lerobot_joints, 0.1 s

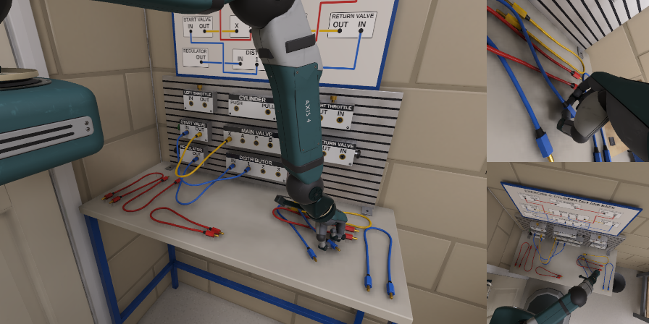R joints 38 81 85 -25 -15, 518 -352 3, -7 -15 -99, 90 -44 0, 1, tips 17 34 106, 19 57 107, 7 43 65. Torso joints 787. Camera -61 -391 466, 82 42 -39, 47 -88 2
{"j1.pos": 38.1, "j2.pos": 81.0, "j3.pos": 85.3, "j4.pos": -24.6, "j5.pos": -15.3, "grip.pos": 1, "thumb_x.pos": 17.2, "thumb_y.pos": 34.3, "thumb_z.pos": 106.2, "index_x.pos": 18.6, "index_y.pos": 57.0, "index_z.pos": 106.9, "middle_x.pos": 6.8, "middle_y.pos": 43.2, "middle_z.pos": 65.4, "t1.pos": 787.4}

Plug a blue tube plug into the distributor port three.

{"j1.pos": 37.9, "j2.pos": 76.1, "j3.pos": 89.2, "j4.pos": -22.5, "j5.pos": -19.3, "grip.pos": 0, "thumb_x.pos": 19.2, "thumb_y.pos": 43.3, "thumb_z.pos": 101.2, "index_x.pos": 19.8, "index_y.pos": 49.8, "index_z.pos": 104.1, "middle_x.pos": 6.8, "middle_y.pos": 44.2, "middle_z.pos": 63.1, "t1.pos": 787.5}
